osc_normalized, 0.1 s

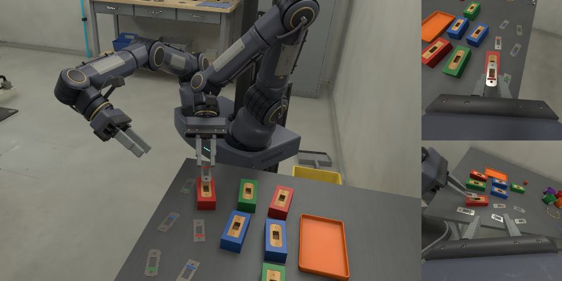R 526 245 142, -41 73 -55, 66 66 37, 50. L 363 288 69, 41 59 -70, 82 -57 0, 24. Camera 857 903 578, -55 -67 -49, -79 61 5

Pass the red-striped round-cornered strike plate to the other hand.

[-0.002, 0.004, -0.002, 0.000, 0.000, 0.000, 0.09, 0.000, 0.000, 0.000, 0.000, 0.000, 0.000, 0.61]
